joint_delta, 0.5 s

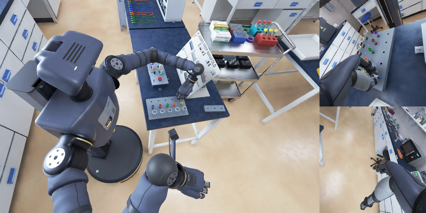R joints 105 53 -70 118 79 -98 62, 484 -200 1109, 0 0 -100, 100 0 0, 96, tips 15 -12 123, 21 106 124, 4 106 125, -13 107 122, -28 104 102. L joints 53 58 -49 84 108 -102 -95, 465 336 848, 0 0 -100, 48 88 0, 5, tips 15 -35 124, 23 -54 125, 7 -56 125, -10 -40 64, -21 -39 58. Torso joints 615. Base. Camera 349 -263 1663, -1 51 -86, 98 17 9

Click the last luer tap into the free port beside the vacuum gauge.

R500500500501500500501500 L516545507528537497542495t501493498i499506498m500504498r500500494l501499495 B500500500
